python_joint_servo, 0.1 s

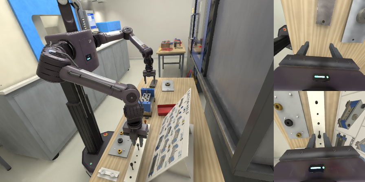R joints 94 54 -125 75 -59 10 29, 514 -414 83, 0 0 -100, 100 -10 0, 26. L joints 97 41 -127 88 -58 6 44, 510 262 90, 0 0 -100, 100 -6 0, 72. Torso joints 857. Base. Camera 644 -829 624, -21 85 -49, 98 18 -10
right.servo_j([1.635, 0.939, -2.182, 1.309, -1.033, 0.175, 0.503])
right.gripper.move(0.026)
left.servo_j([1.687, 0.713, -2.209, 1.532, -1.010, 0.103, 0.761])
left.gripper.move(0.072)
torso.move(0.857)
base.move(0.000, 0.000, 0.000)

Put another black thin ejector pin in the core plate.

right.servo_j([1.636, 0.939, -2.183, 1.311, -1.033, 0.175, 0.497])
right.gripper.move(0.000)
